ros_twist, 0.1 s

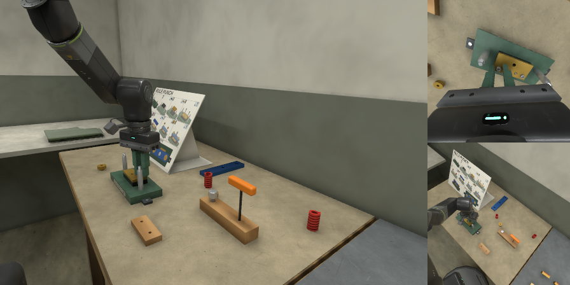R 404 361 59, 0 0 -100, -63 78 0, 18. Base. Camera 330 -331 342, 38 88 -28, 92 -39 2

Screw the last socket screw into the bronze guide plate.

twist: {linear: {x: 0.000, y: 0.000, z: 0.000}, angular: {x: 0.00, y: 0.00, z: 0.00}}
gripper: {position: 0.000}
cmd_vel: {linear: {x: 0.000, y: 0.000}, angular: {z: 0.00}}
